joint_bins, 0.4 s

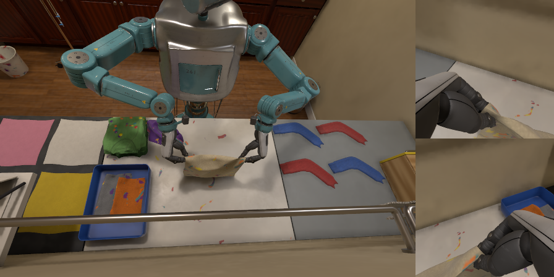R joints 108 35 -102 110 60 -64 143, 557 -60 234, 19 65 -74, 74 -59 -32, 0, tips 12 40 124, 22 47 125, 5 47 125. L joints 72 48 -57 114 53 -82 115, 555 161 236, 19 -64 -74, -74 -60 32, 0, tips 14 -44 124, 22 -52 126, 6 -49 126. Torso joints 298. Base. Camera 804 -40 905, -45 9 -89, 3 100 9

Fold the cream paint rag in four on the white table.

118 121 126 107 124 139 115 0 128 128 128 128 128 128 128 128 128 124 120 124 107 121 142 114 0 128 128 128 128 128 128 128 128 128 128 128 128 128
